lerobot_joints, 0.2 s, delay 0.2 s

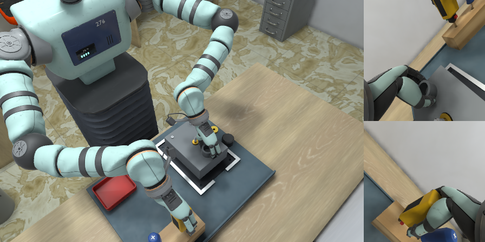R joints 71 34 -47 71 65 -86 69, 670 -141 189, 1 -1 -100, 100 0 1, 66, tips 13 -2 104, 18 76 105, 3 76 105. L joints 79 43 -83 99 64 -81 109, 544 79 113, -1 0 -100, -100 1 1, 32, tips 13 -17 104, 17 -62 105, 3 -62 105. Torso joints 251. Base. Camera 864 -262 877, -49 37 -79, 66 75 -5
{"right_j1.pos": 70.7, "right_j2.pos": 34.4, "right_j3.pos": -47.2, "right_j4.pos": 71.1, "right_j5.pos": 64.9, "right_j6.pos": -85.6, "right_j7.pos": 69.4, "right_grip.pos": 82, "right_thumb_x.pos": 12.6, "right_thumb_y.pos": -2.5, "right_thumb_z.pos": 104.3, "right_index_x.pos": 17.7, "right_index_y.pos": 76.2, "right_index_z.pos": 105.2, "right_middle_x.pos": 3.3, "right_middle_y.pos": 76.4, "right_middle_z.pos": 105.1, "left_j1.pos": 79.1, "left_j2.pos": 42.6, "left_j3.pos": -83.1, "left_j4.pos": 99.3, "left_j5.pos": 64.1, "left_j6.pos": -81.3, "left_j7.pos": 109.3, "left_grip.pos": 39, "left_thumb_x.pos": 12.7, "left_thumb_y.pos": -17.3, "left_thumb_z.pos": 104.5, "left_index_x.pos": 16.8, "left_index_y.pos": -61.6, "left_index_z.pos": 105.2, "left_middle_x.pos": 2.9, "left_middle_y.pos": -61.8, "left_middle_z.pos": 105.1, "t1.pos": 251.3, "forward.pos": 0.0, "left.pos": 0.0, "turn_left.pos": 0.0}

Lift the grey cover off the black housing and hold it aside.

{"right_j1.pos": 70.7, "right_j2.pos": 34.4, "right_j3.pos": -47.2, "right_j4.pos": 71.1, "right_j5.pos": 64.9, "right_j6.pos": -85.5, "right_j7.pos": 69.4, "right_grip.pos": 77, "right_thumb_x.pos": 13.0, "right_thumb_y.pos": 2.0, "right_thumb_z.pos": 104.4, "right_index_x.pos": 17.6, "right_index_y.pos": 76.2, "right_index_z.pos": 105.1, "right_middle_x.pos": 3.4, "right_middle_y.pos": 76.4, "right_middle_z.pos": 105.1, "left_j1.pos": 80.3, "left_j2.pos": 42.8, "left_j3.pos": -82.7, "left_j4.pos": 99.2, "left_j5.pos": 67.2, "left_j6.pos": -82.2, "left_j7.pos": 108.2, "left_grip.pos": 21, "left_thumb_x.pos": 15.0, "left_thumb_y.pos": -46.2, "left_thumb_z.pos": 94.1, "left_index_x.pos": 16.5, "left_index_y.pos": -40.6, "left_index_z.pos": 99.0, "left_middle_x.pos": 3.3, "left_middle_y.pos": -52.0, "left_middle_z.pos": 102.5, "t1.pos": 251.3, "forward.pos": 0.2, "left.pos": -0.1, "turn_left.pos": 0.0}
